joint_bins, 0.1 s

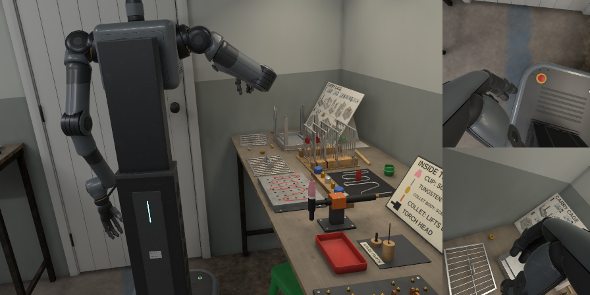R joints 1 56 -12 123 19 -96 81, 497 -404 1111, 0 0 -100, 61 -79 -1, 36, tips 17 20 124, 26 73 125, 6 73 125, -13 40 67. L joints -30 8 -17 63 26 -35 40, 70 200 611, -40 -64 -65, -47 -47 75, 96, tips 17 13 122, 29 -106 123, 6 -107 125, -18 -107 121. Torso joints 851. Base. Camera -1341 -319 1440, 95 3 -32, 1 -100 -7

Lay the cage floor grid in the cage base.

134 122 121 116 122 126 137 86 128 128 128 128 127 127 128 128 128 128 128 127 128 128 128 128 128 128 128 255 128 128 128 128 128 128 128 128 128 128 128 128 128 128 128 128
